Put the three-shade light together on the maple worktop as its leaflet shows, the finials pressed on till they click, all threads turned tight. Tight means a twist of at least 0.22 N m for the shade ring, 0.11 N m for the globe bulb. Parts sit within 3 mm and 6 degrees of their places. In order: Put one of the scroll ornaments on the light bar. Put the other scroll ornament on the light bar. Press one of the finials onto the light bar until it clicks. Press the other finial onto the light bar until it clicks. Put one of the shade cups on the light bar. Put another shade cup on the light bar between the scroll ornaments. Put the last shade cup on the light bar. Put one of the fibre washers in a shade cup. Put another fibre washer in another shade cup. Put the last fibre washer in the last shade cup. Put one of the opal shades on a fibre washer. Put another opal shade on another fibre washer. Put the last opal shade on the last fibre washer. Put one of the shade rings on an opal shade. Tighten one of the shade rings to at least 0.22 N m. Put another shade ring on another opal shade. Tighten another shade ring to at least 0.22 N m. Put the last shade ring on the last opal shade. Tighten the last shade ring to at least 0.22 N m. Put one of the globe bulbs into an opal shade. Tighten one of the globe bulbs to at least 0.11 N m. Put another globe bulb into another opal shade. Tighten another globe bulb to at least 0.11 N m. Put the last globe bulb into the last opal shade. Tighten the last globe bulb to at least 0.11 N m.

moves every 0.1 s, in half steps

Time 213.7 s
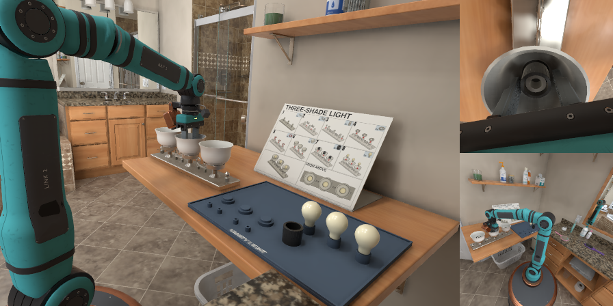C515 R464567509500600500459500409050

R499498498500362500500
R498496498500362500500
R498496498500362500500
R498496498500370500500
R499498497500410500500
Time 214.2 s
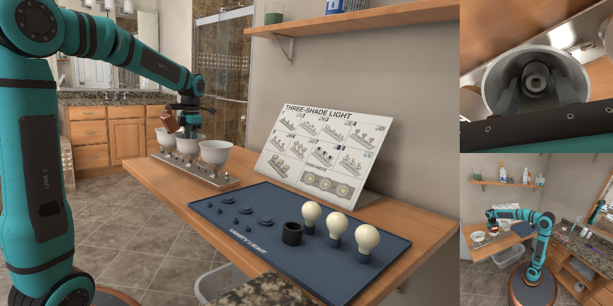C515 R464567509500600500557500418050

R500498497500462500483
R499498499500522500500
R499498499500566500500
R500498497500602500500
R500498497500624500500
